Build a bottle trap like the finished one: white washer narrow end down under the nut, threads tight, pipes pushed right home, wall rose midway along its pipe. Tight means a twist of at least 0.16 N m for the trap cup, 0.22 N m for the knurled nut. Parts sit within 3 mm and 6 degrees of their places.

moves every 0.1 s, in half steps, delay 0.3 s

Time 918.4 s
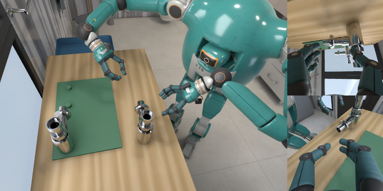C551 R487654402568556452442500419022t500480646i512519646m488519646e479617497 L535658366423563497496491400077t500548646i512453647m488453647e633631317

hold
hold
hold
hold
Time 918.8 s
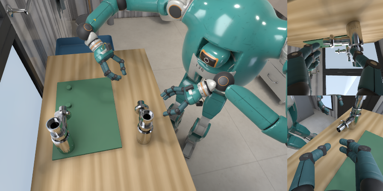C551 R487654402568556452442500419022t500480646i512519646m488519646e479616497 L535658366421561498496491400077t500548646i512453647m488453647e636633317

R510504492506508499500t500491500i500509500m500509500e506518502
R521510483512520496500t500488500i500512500m500512500e509526504
R536518466523536491500e505502508
R551526455533552486500e495474504
R555528448534558484500
R555530448533560483500
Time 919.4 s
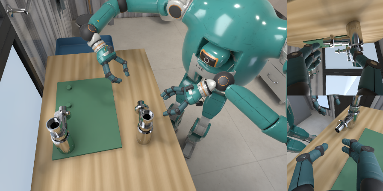C551 R490656399564558449434507426039t500471646i512527646m488527646e480619498 L535658366421561498496491400077t500548646i512453647m488453647e636633317

R551524455527554484500
R543520463519546486500
R532514473512534489500
R520508484507522493500
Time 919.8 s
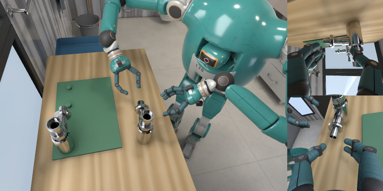C551 R502662388547566441412531464045t500468646i512531646m488530646e478612496 L535658366421561498496491400077t500548646i512453647m488453647e636633317

R510504492505512496500
hold
hold
hold
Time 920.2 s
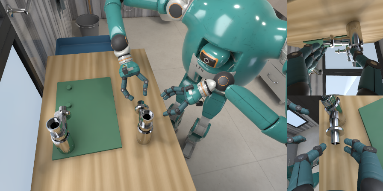C551 R507665383538568437409539487045t500468646i512531646m488531646e474607491 L535658366421561498496491400077t500548646i512453647m488453647e636633317

hold
R503506492
R507514485
R511524479
R514528475t500504500i500496500m500496500
